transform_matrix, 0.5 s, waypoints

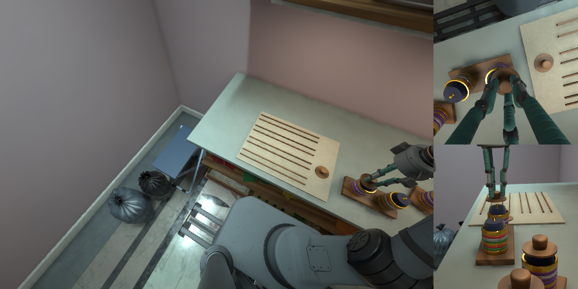R 475 -251 150, -2 1 -100, -43 90 2, 28. Base. Camera -2 201 787, 43 24 -87, 49 -87 0
matrix: -0.901 -0.433 -0.015 0.475 -0.433 0.901 0.010 -0.251 0.010 0.015 -1.000 0.150; gripper: 0.028
base: 0.000 0.000 0.000

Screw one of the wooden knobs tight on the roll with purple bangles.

matrix: -0.901 -0.433 -0.007 0.519 -0.433 0.901 0.003 -0.286 0.005 0.006 -1.000 0.150; gripper: 0.023
